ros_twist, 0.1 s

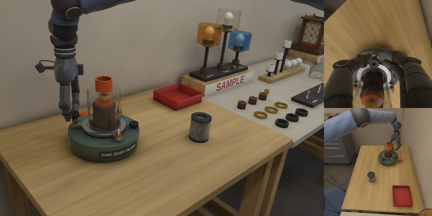R 994 14 895, -1 0 -100, 51 -86 0, 28, tips 0 -27 176, 15 25 178, -15 24 178. Camera 387 713 1345, 35 -83 -43, -91 -41 7

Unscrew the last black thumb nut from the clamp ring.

twist: {linear: {x: -0.077, y: -0.052, z: 0.008}, angular: {x: 0.00, y: 0.00, z: -0.01}}
gripper: {position: 0.029}
thumb: {thumb_x: 0.000, thumb_y: 0.000, thumb_z: 0.000}
index: {index_x: 0.000, index_y: 0.000, index_z: 0.000}
middle: {middle_x: 0.000, middle_y: 0.000, middle_z: 0.000}
